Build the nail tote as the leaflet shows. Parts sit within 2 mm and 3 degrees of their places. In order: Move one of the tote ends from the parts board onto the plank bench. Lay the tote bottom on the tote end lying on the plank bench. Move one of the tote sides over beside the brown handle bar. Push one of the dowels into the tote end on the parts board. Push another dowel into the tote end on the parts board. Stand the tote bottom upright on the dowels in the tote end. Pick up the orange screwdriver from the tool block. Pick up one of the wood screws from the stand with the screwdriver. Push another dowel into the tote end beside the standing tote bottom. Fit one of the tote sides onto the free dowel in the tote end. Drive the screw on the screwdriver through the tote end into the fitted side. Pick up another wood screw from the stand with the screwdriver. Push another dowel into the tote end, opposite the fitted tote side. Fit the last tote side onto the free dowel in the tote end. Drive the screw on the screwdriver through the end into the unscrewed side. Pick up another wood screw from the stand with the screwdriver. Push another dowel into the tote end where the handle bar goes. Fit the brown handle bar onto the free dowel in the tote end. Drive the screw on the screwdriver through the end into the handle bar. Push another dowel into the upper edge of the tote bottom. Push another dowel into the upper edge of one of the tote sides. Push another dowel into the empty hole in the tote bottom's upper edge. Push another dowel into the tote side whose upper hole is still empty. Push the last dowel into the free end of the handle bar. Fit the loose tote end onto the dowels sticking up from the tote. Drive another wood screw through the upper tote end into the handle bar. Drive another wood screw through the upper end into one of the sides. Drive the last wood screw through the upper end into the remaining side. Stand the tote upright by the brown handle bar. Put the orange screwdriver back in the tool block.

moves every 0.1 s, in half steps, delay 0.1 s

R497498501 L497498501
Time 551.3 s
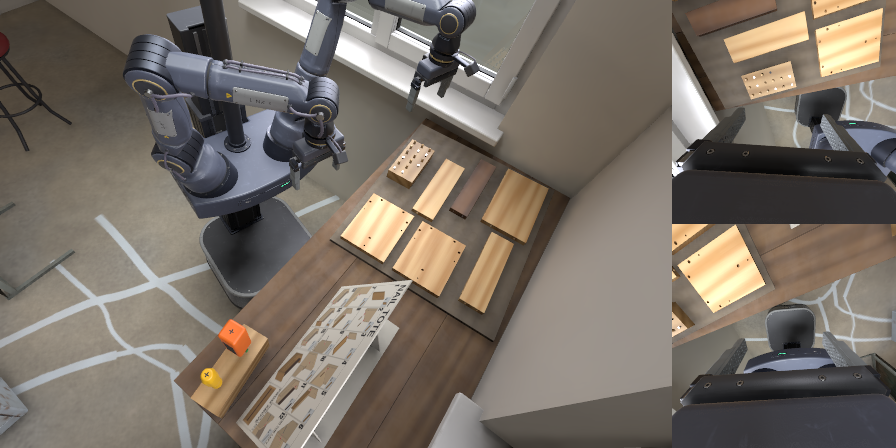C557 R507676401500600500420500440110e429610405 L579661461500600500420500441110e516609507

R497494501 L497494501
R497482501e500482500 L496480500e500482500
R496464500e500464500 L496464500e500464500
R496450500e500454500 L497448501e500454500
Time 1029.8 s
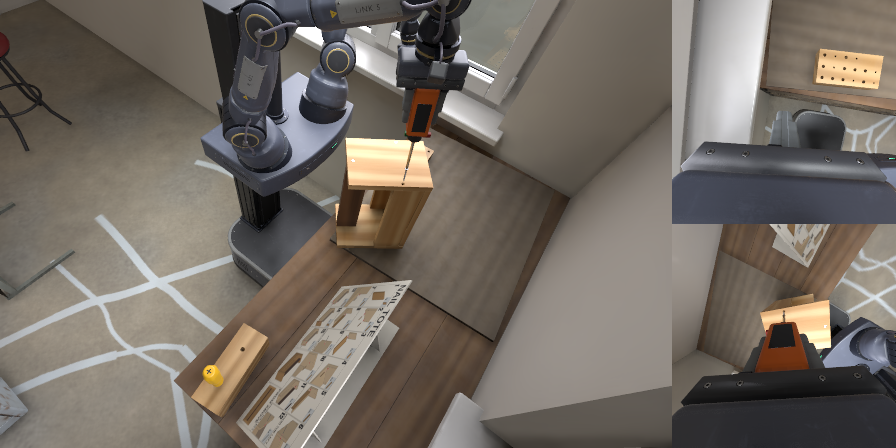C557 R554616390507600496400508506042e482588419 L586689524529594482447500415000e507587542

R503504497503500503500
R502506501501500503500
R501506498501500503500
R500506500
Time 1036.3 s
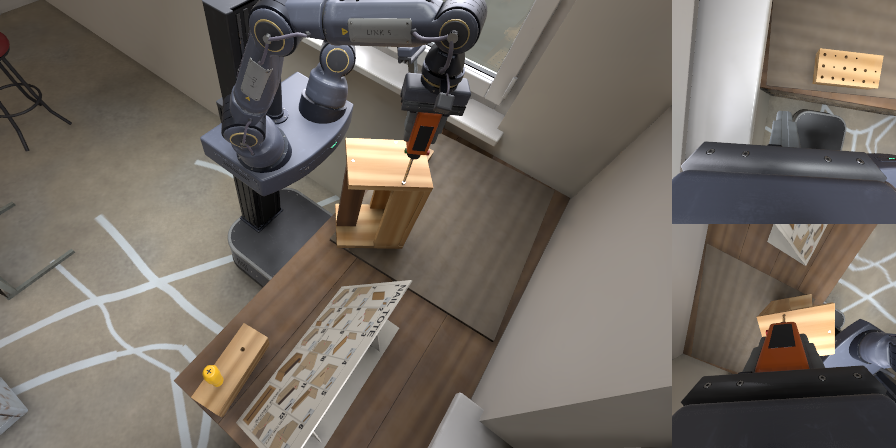C557 R557627389502600498400502505042e486590418 L586689524529594481447500415000e507587542

hold
hold
R501532498
hold
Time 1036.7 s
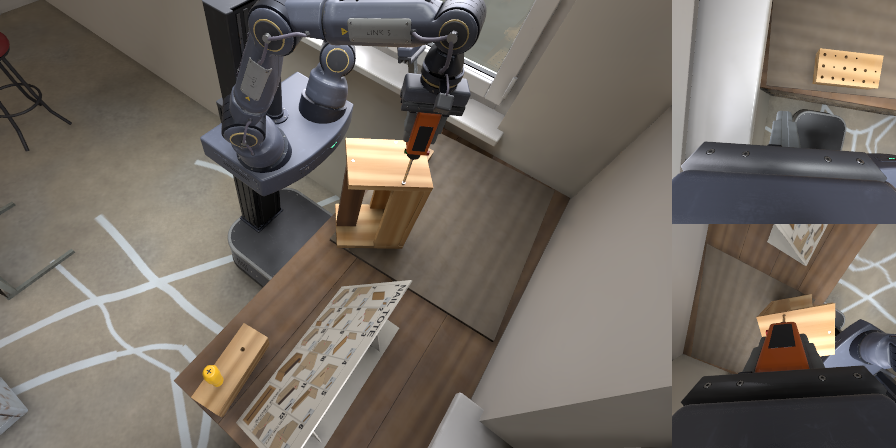C557 R557627389502600498400502505042e486590418 L586689524529594481447500415000e507587542

hold
hold
R500532500
hold
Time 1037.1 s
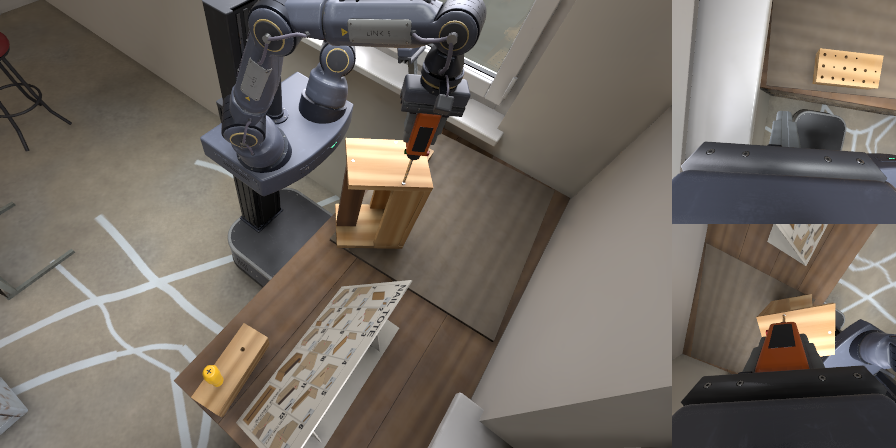C557 R557627389502600498400502504042e486590418 L586689524529594481447500415000e507587542

hold
hold
R501532498
hold
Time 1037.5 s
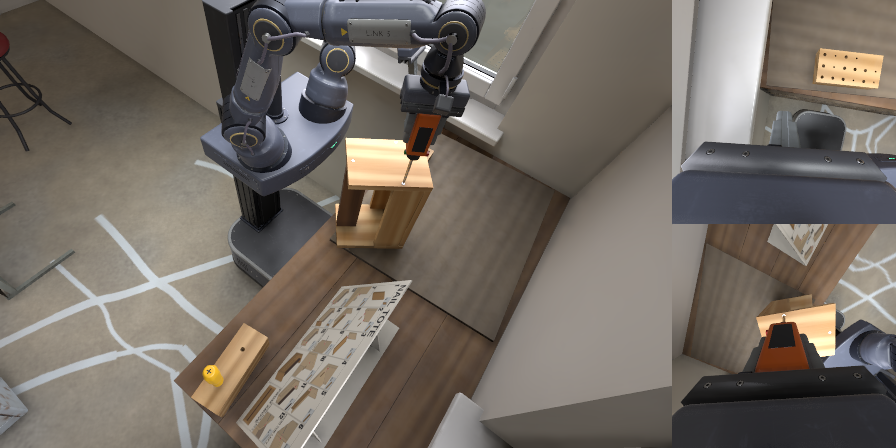C557 R557628389502600498400502504042e486590418 L586689524529594481447500415000e507587542

hold
hold
R500532500
hold
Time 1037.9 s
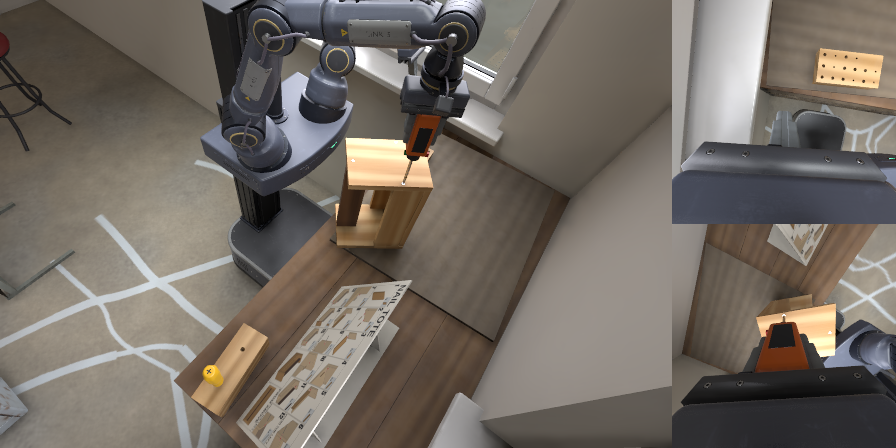C557 R557628389502600498400502504042e486590418 L585689524529594481447500415000e507587542

hold
R501532498
hold
hold
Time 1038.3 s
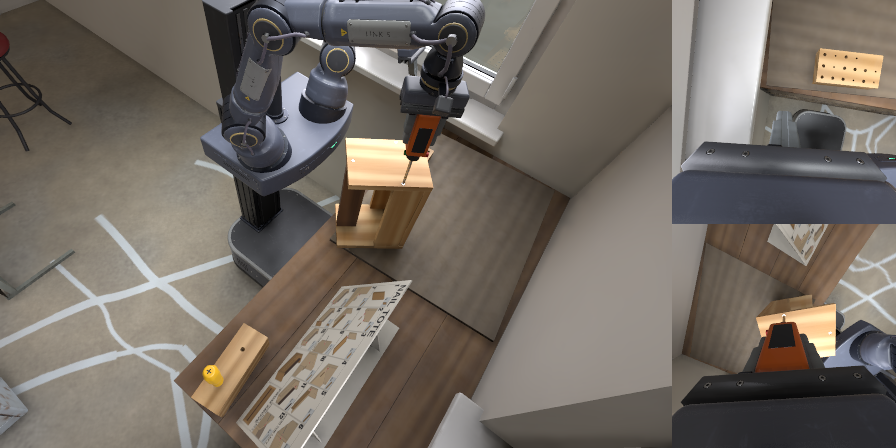C557 R557628389502600498400502504042e486590418 L585689524529594481447500415000e507587542

hold
R500532500
hold
hold
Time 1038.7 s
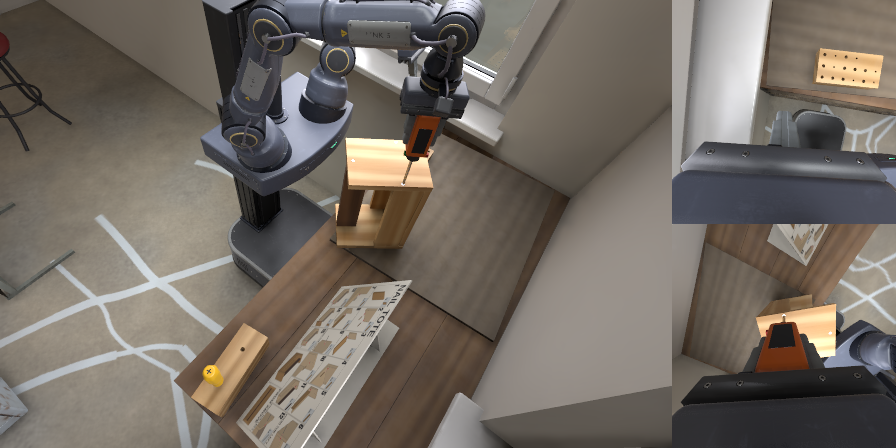C557 R557628389502600498400502504042e486590418 L586689524529594481447500415000e507587542

R501532498
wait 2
R501520498
R501510498 L500498494
R501504498 L501492479500496504500
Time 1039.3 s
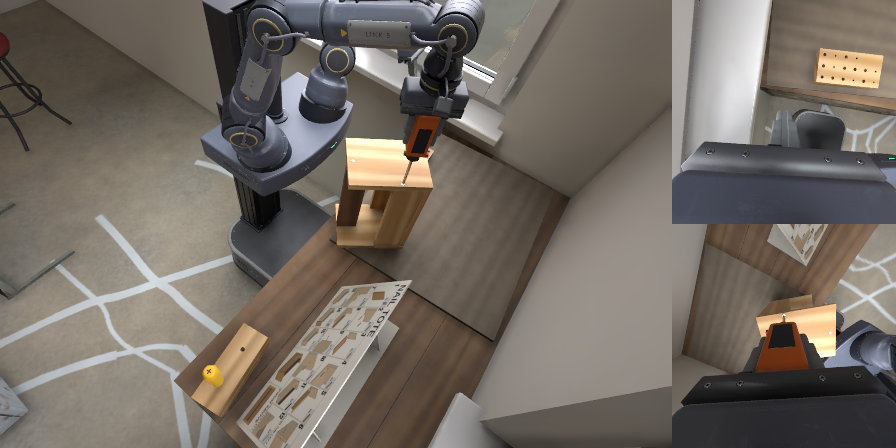C557 R557628389502600498400502504042e486590418 L585689524529594481447500415000e507587542

R497496501502504501500 L501484458499490508500
R490478503500502496500 L504472427497482514500
R477462500498498489500 L502460403497478518500
R456456480503490482500 L498452390498476516500
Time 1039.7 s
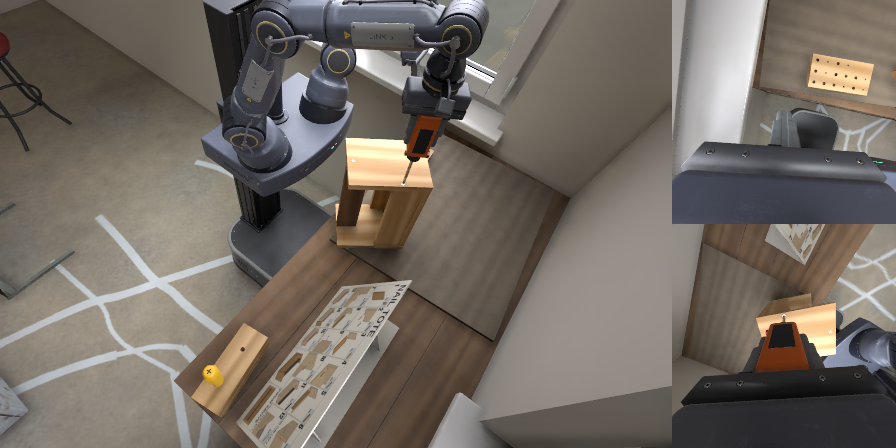C557 R557627389501600499400502506042e486590418 L587686516525595483453496412000e508587541

R437464457506484479500 L496448385499476515500
R417482437512480479500 L495444387500480511500
R405498435514476480500 L495440387502486505500
R393514439515476482500 L494436391503492499500
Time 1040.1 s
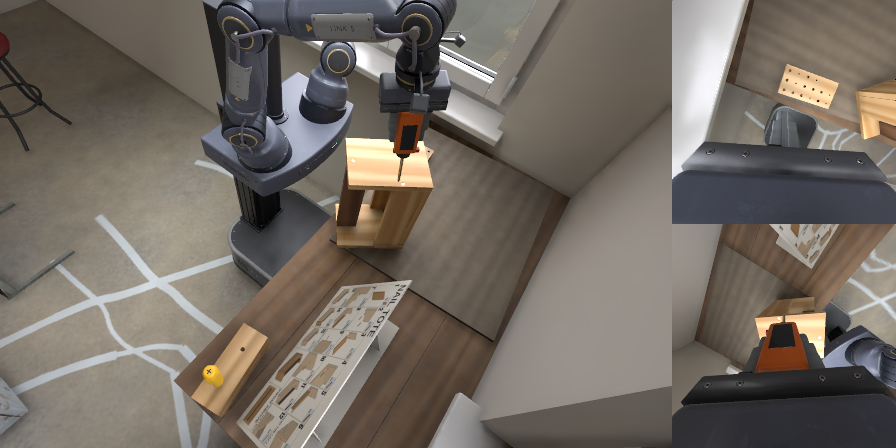C557 R545621381515599504401515497042e471587414 L587676493517598486468492406000e518586541

R390526451514476486500 L493432397503496492500
R386538456514478490500 L493426397500502487500
R385546464514480492500 L491426397500510483500
R388550475510484495500 L488428400498516478500
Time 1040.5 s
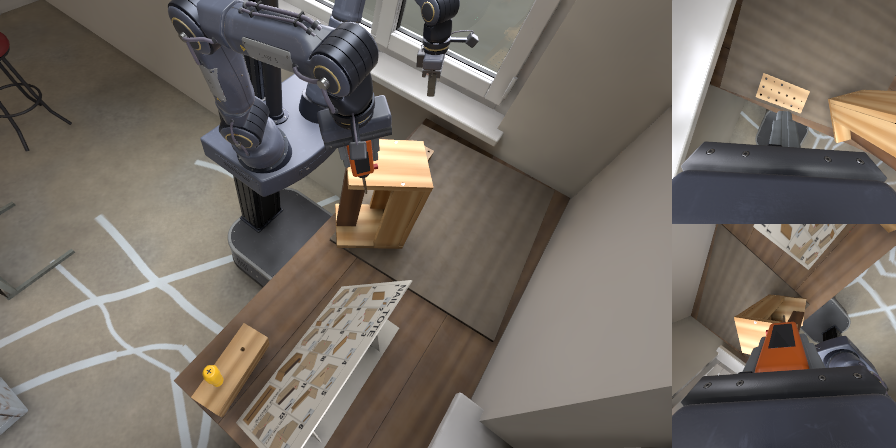C557 R526625371524596516405526484042e453587411 L586663473520597490471496404000e532587541

R388550480508484496500 L484430398495518475500
R385550481508486496500 L479434396493516474500
R382548484506488496500 L474442392489514477500
R378544489501490496500 L467454388488508481500
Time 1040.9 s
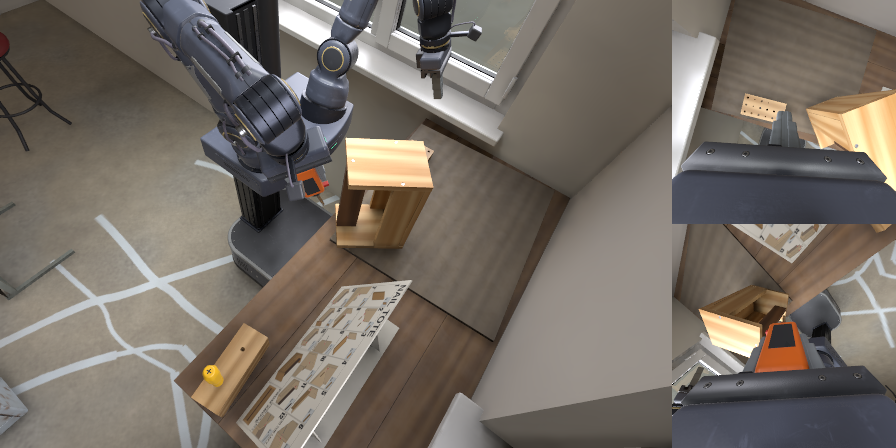C557 R500637364525593527409532474042e442588413 L583647449536592484460500409000e547590535

R378536495497490497500 L461466387487500484500
R373530504492492497500 L454478383483490489500e549520390
R371524508489494500500e429518542 L451490384482482496500
R369520513486496503500 L448502387482474502500
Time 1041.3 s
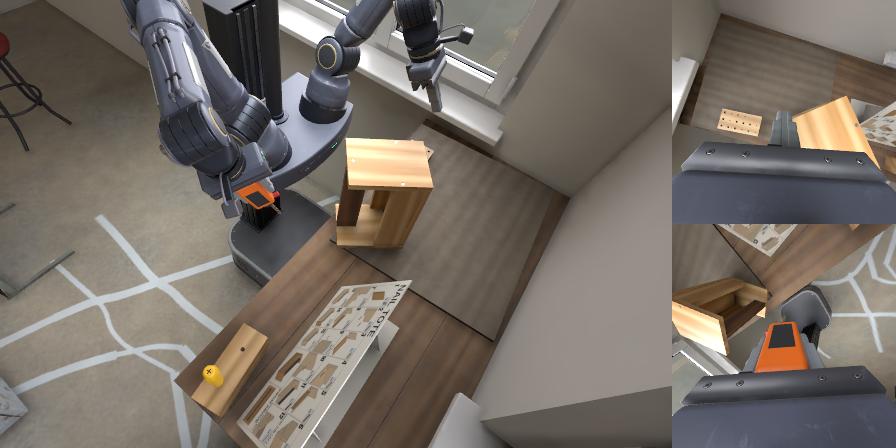C557 R475646363526592528412535467042e431589419 L575639425546586476459496409000e559593517

R370516516485498507500 L447510389482470504500
R370514522482500513500 L446518393482466508500
R373512527482500519500 L442524397483462511500
R372512536479502527500 L439532399484458515500e460544372
